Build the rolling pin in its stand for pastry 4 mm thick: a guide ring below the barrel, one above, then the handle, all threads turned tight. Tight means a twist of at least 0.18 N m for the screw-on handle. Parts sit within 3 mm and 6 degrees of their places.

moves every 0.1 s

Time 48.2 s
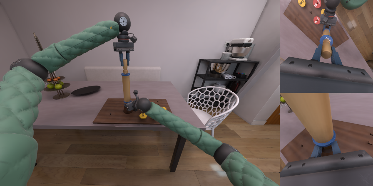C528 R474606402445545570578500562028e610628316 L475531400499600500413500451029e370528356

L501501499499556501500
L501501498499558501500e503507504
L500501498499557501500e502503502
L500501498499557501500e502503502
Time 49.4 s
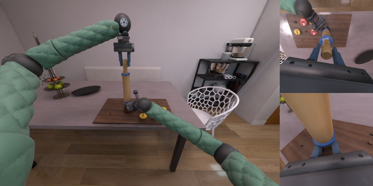C528 R474606402444546570578500562028e610628316 L475532400499600500402499518040e369523353

L501497498501443500500
L501498498501441500500e500492497
L501499499501442500500
L500498498501443500500e501491497
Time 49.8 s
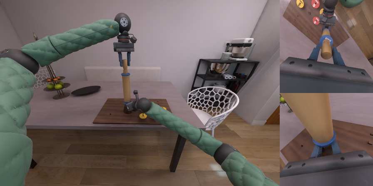C528 R474606402444545570578500562028e610628316 L475532400499600500421499439040e368518351

L501499498501442500500
L501497498501441500500e501491497
L501499499501442500500
L500498499501442500500e500491496
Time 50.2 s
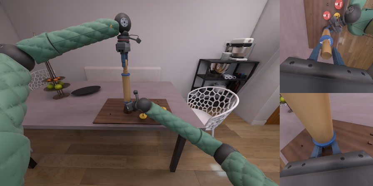C528 R474606402444545570578500562028e610628316 L475532400499600500493500400040e367514349

L501499499501442500500
L501497498501442500500e501490496
L501498498501442500500
L500498498501443500500e502490496
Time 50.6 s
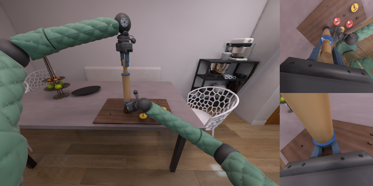C528 R474606402444545570578500562028e610628316 L475532400499600500562501422040e367509346

L501499499501443500500
L501498499501442500500
L501498499501442500500e503489496
L501498498501442500500
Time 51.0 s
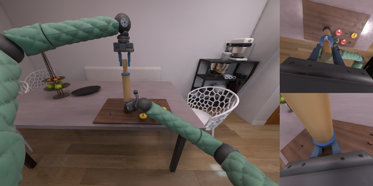C528 R474606402444545570578500562028e610628316 L475532400499600500600501503040e367504343

L501498498501442500500
L501498498501443500500e504488496
L501498499501444500500
L501498499501448500500
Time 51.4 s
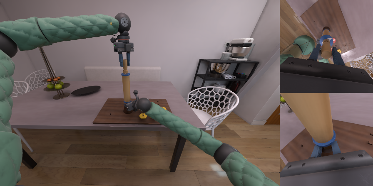C528 R474606402444545570578500562028e610628316 L475532400499600500566500575040e367498340

L500499499500457500483e505491498
L500498498500489500500
L501498498500525500500
L501499499500548500500
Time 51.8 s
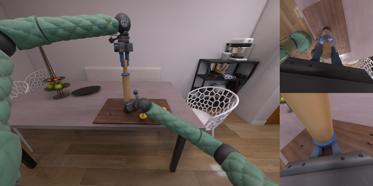C528 R474607402444545570578500562028e610628316 L475532400499600500566500575029e367497339

L501499499499555500500e503515512
L501499498499558500491
L501499498500558500500
L501499498500557500500e503515511
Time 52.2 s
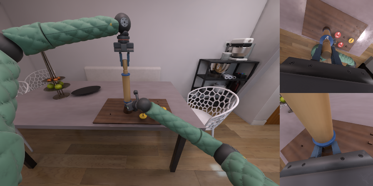C528 R474606402444545570578500562028e610628316 L475532400499600500600501502029e367503343

L501499498499557500500
L501499498499558501500
L500499499499557501500e504514510
L500499499499558500500
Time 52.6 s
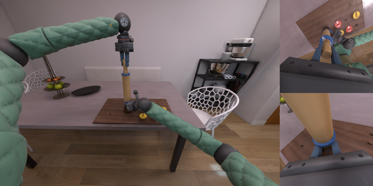C528 R474606402444545570578500562028e610628316 L475532400499600500569501428029e367508345

L500499498499558501500e504513510
L501499498499559501500
L501499498499558501500e505513510
L501499498499557501500
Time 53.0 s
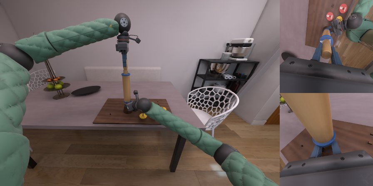C528 R474606402444545570578500562028e610628316 L475532400499600501492500400029e367513348

L500499498499558501500e504514509
L500499499499558501500
L501499499499559501500e504512508
L501499498499558501500
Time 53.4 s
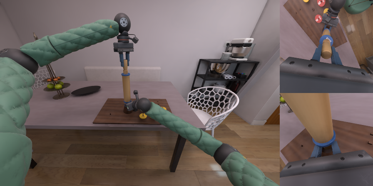C528 R474606402444545570578500562028e610628316 L475532400499600500421500439029e368518351

L501499498499557501500e505511508
L500499498499558501500
L500499498499559501500e505512508
L501499498499558501500
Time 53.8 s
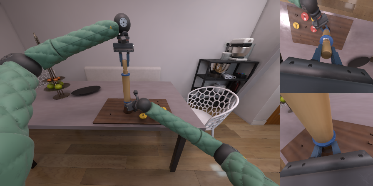C528 R474607402445545570578500562028e610628316 L475532400500600501402500518029e368522353

L501499499499557501500e505508506
L501499499499554501500e503498501
L500499498499545501500
L500499498500529501500e503501502
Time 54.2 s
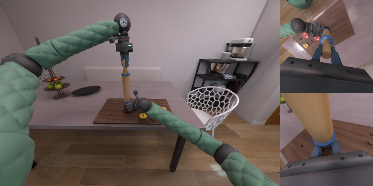C528 R474606402445545570578500562028e610628316 L475532400500600500437500578029e368523353

hold
hold
L501499498500500501500
L501499498500497501511
L501499499500482501500
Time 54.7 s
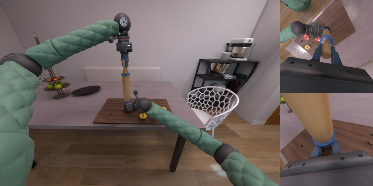C528 R474606402444545570578500562028e610628316 L475532400500600500439499580029e369522353

L500499499500464501500
L500499498501451501500e501492498
L501498498501445500500
L501497498501443500500e501490497
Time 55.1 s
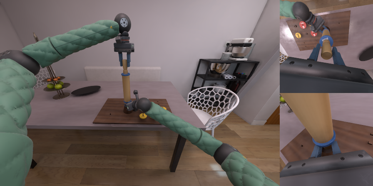C528 R474606402444545570578500562028e610628316 L475532400499600500404499528040e368519351

L501498499501442500500
L501498499501442500500e501492497
L501499498501443500500
L500498498501442500500e501491497
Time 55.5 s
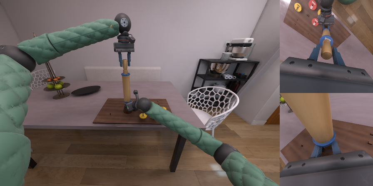C528 R474606402444545570578500562028e610628316 L475532400498600500414499448040e368515349

L501498499501442499500
L501498499501441499500e501490496
L501498498501441500500
L501498498501442500500e502491497
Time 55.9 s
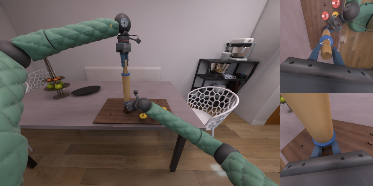C528 R474606402444545570578500562028e610628316 L475532400499600500482500402040e367510346

L501498499501443500500
L500498499501442500500e502489496
L501498498501442500500
L501498498501443500500e503489496
